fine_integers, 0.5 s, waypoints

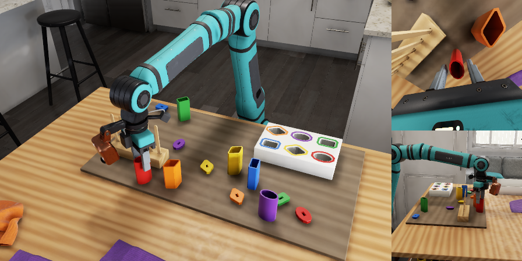R 764 41 957, 0 0 -100, 27 96 0, 46. Camera 1287 686 1652, -62 -52 -59, -62 78 -4
76421,4098,95734,-4328,-31094,43,4586

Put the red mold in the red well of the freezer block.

76377,4116,95498,-4333,-31107,38,586
